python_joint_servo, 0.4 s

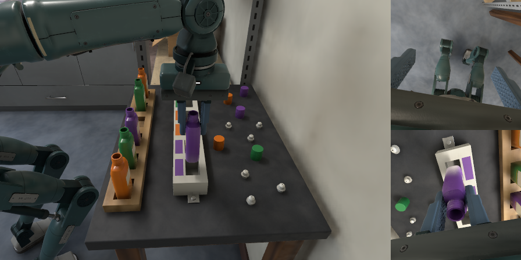R joints 28 111 -30 77 -71 94 -70, 285 -653 147, 0 1 -100, -73 68 1, 28. L joints 151 25 -120 87 -38 97 -130, 398 123 319, 0 0 -100, 0 -100 0, 110. Torso joints 252. Base. Camera 16 -906 420, 59 54 -60, 69 -72 3
right.servo_j([0.484, 1.945, -0.517, 1.338, -1.235, 1.645, -1.224])
right.gripper.move(0.028)
left.servo_j([2.632, 0.434, -2.088, 1.511, -0.656, 1.695, -2.264])
left.gripper.move(0.110)
torso.move(0.252)
base.move(0.000, 0.000, 0.000)

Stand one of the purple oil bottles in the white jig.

right.servo_j([0.510, 1.937, -0.589, 1.354, -1.243, 1.587, -1.229])
right.gripper.move(0.022)
